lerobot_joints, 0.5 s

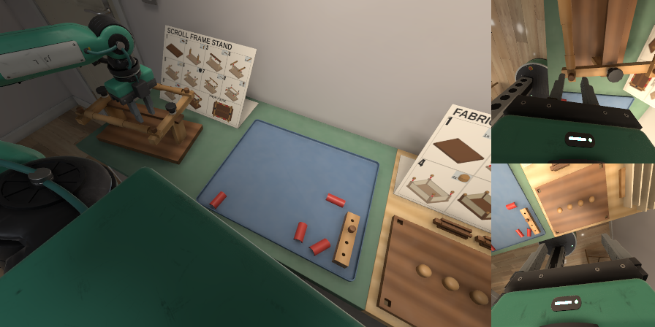R joints 116 65 -93 118 -70 103 -125, 462 -319 388, 0 0 -100, 0 -100 0, 110. L joints 72 107 -75 119 -87 86 -74, 342 579 223, -2 1 -100, 100 5 -2, 32. Torso joints 667. Base. Head 37 53. Camera 113 45 650, 48 36 -80, 60 -80 0
{"right_j1.pos": 116.5, "right_j2.pos": 64.9, "right_j3.pos": -93.4, "right_j4.pos": 118.2, "right_j5.pos": -70.2, "right_j6.pos": 102.7, "right_j7.pos": -124.9, "right_grip.pos": 100, "left_j1.pos": 72.1, "left_j2.pos": 106.8, "left_j3.pos": -75.2, "left_j4.pos": 119.0, "left_j5.pos": -87.0, "left_j6.pos": 86.4, "left_j7.pos": -74.4, "left_grip.pos": 29, "t1.pos": 666.7, "forward.pos": 0.0, "left.pos": 0.0, "turn_left.pos": 0.0, "pan.pos": 36.6, "tilt.pos": 52.8}

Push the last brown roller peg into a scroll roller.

{"right_j1.pos": 116.5, "right_j2.pos": 65.0, "right_j3.pos": -93.4, "right_j4.pos": 118.2, "right_j5.pos": -70.1, "right_j6.pos": 102.7, "right_j7.pos": -124.8, "right_grip.pos": 100, "left_j1.pos": 69.6, "left_j2.pos": 94.1, "left_j3.pos": -71.4, "left_j4.pos": 129.0, "left_j5.pos": -89.8, "left_j6.pos": 88.5, "left_j7.pos": -47.4, "left_grip.pos": 29, "t1.pos": 666.7, "forward.pos": 0.0, "left.pos": 0.0, "turn_left.pos": 0.0, "pan.pos": 36.5, "tilt.pos": 52.8}
